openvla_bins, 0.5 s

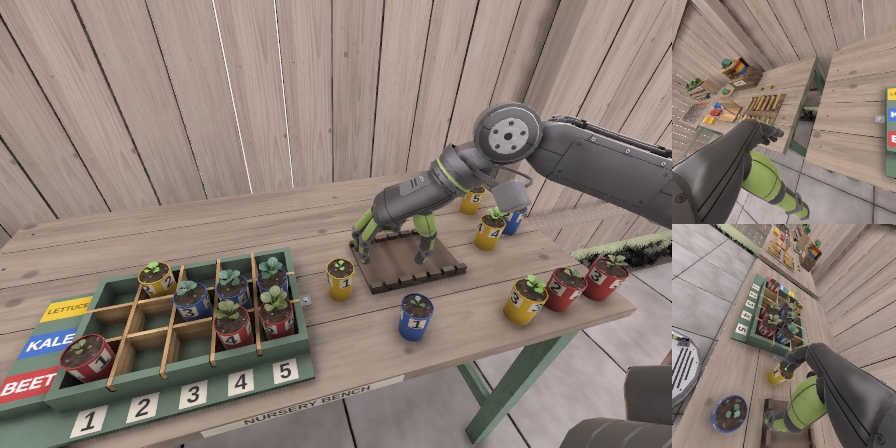R 88 48 463, -2 79 62, -100 -6 5, 68, tips 15 5 124, 23 88 125, 7 88 125, -10 40 66, -22 39 60. L -556 183 168, 0 78 62, 87 31 -40, 96, tips 15 12 123, 21 -106 124, 4 -106 125, -13 -107 122, -28 -104 102. Base. Head -25 38. Camera 1286, 0 -79 -61

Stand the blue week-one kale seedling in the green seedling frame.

158 155 114 129 109 113 181 128 128 128 128 128 128 128 128 128 128 128 128 128 128 128 128 128 127 128 128 128 255 128 128 128 128 128 128 128 128 128 128 128 128 128 128 128 128 128 128 128 128
